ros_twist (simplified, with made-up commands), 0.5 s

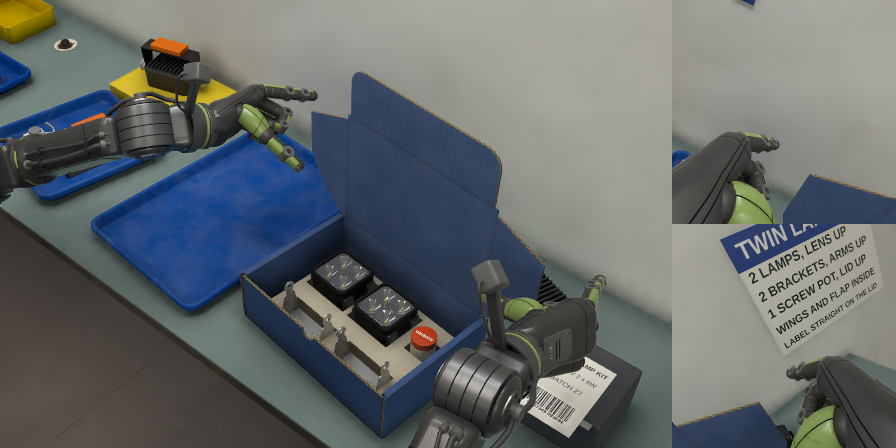R 690 -99 195, 39 81 -45, 91 -41 6, 75, tips 15 -12 123, 22 112 121, 6 43 74, -10 40 66, -21 39 59. L 580 289 190, 76 -46 -46, -55 -84 -6, 78, tips 10 12 123, 23 -119 118, 6 -43 74, -10 -40 66, -22 -39 60. Base. Camera 185 -591 913, 33 65 -68, 89 -45 1

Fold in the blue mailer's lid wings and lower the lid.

right_twist: {linear: {x: 0.026, y: 0.016, z: 0.003}, angular: {x: 0.00, y: 0.00, z: 0.00}}
right_gripper: {position: 0.076}
right_thumb: {thumb_x: 0.000, thumb_y: 0.000, thumb_z: 0.000}
right_index: {index_x: 0.002, index_y: 0.006, index_z: -0.004}
right_middle: {middle_x: 0.000, middle_y: 0.000, middle_z: 0.000}
right_ring: {ring_x: 0.000, ring_y: 0.000, ring_z: 0.000}
right_little: {little_x: 0.000, little_y: 0.000, little_z: 0.000}
left_twist: {linear: {x: 0.030, y: 0.001, z: 0.004}, angular: {x: 0.00, y: 0.00, z: 0.00}}
left_gripper: {position: 0.078}
left_thumb: {thumb_x: 0.000, thumb_y: 0.000, thumb_z: 0.000}
left_index: {index_x: 0.000, index_y: 0.000, index_z: 0.000}
left_middle: {middle_x: 0.000, middle_y: 0.000, middle_z: 0.000}
left_ring: {ring_x: 0.000, ring_y: 0.000, ring_z: 0.000}
left_little: {little_x: 0.000, little_y: 0.000, little_z: 0.000}
cmd_vel: {linear: {x: 0.000, y: 0.000}, angular: {z: 0.000}}
